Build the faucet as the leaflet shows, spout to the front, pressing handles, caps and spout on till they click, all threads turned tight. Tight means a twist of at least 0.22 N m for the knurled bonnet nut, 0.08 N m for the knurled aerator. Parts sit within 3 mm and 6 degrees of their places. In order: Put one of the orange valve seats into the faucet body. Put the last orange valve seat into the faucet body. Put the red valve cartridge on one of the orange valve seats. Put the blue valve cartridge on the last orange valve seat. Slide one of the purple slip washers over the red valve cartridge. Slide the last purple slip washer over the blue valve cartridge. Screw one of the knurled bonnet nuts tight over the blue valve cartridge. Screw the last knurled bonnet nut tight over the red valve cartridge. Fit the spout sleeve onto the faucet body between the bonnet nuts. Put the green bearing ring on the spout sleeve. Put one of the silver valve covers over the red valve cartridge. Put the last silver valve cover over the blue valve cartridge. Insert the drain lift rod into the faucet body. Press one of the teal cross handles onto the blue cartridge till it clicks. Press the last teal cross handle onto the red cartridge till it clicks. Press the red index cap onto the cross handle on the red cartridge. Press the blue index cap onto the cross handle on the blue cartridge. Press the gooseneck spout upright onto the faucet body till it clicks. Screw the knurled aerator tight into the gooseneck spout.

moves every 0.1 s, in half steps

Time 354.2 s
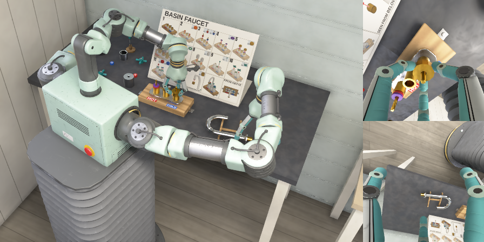C545 R579772517500600500420500561142t500418647i571541647m429541647e564733451 L506817619500600500561500421035t500526646i522488646m478487646e440737631

L497494499500642500500
L497496499500644500500
L497494499500644500500
L497494499500644500500
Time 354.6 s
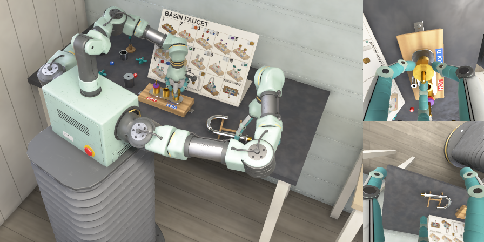C545 R579772517500600500420500561142t500418647i571541647m429541647e564733451 L506817619499600500482500402035t500526646i522488646m478487646e440734630

L497494499500642500500
L497494499499636498500t500489496i484511492m517506493
L497494499499600498500t500496499i494504498m506502498
L497494499500550500500t500501500i501500500m499500500
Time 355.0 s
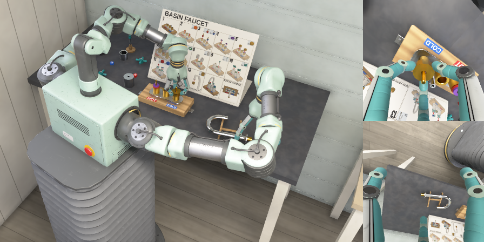C545 R579772517500600500420500561142t500418647i571541647m429541647e564733451 L506817619500600500418500443036t500527646i523487646m478487646e440733630

L497496499500476500500t500502500i502499500m498499500
L497496499500414500500t500503500i503499500m497498500
L496498500500374500500
L495498499500358500500i501499500
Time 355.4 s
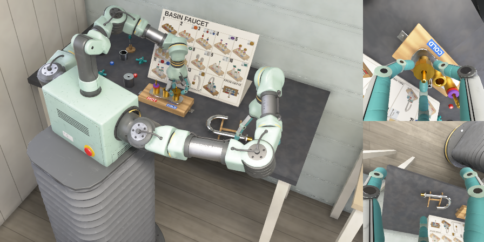C545 R579772517500600500420500561142t500418647i571541647m429541647e564733451 L507816619500600500441500419043t500530646i526486647m475486646e440733630

L495500499500356500500i502498500m498499500e500522504
L496498498500354500500t500501500
L497498499500354500500
L497498499500354500500t500501500
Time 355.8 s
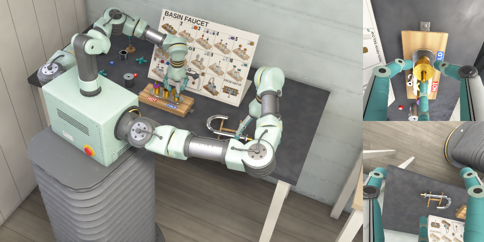C545 R579772517500600500420500561142t500418647i571541647m429541647e564733451 L506816619500600500522500402046t500531646i527485647m473485646e440736631

L497498499500354500500t500501500
L497498499502354499500
L496496500502354499500
L496498500500354500500
